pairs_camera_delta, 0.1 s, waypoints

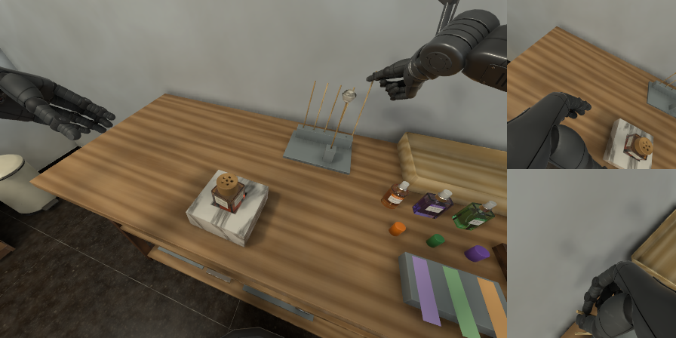R 338 -240 543, -45 -14 88, 89 4 46, 0, tips 18 26 125, 20 38 114, 5 34 93, -10 40 66, -21 40 59. L -268 -74 328, 75 50 42, 22 41 -88, 96, tips 15 12 123, 21 -106 124, 4 -106 125, -13 -107 122, -28 -104 102. Base. Head -4 36. Camera 458, 1 -69 -72

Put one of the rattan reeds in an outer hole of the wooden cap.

R: position x=+5 y=+8 z=-19 rotation rx=-0.6 ry=+0.2 rz=-0.1 thumb thumb_x=+0 thumb_y=+5 thumb_z=-1 index index_x=-1 index_y=-2 index_z=-2 middle middle_x=+0 middle_y=+0 middle_z=+0 ring ring_x=+0 ring_y=+0 ring_z=+0 little little_x=+0 little_y=+0 little_z=+0 | L: rotation rx=+0.1 ry=-0.2 rz=-0.4 | base forward=+0 left=+0 turn_left=+0.0 | head pan=-0.1 tilt=-0.2
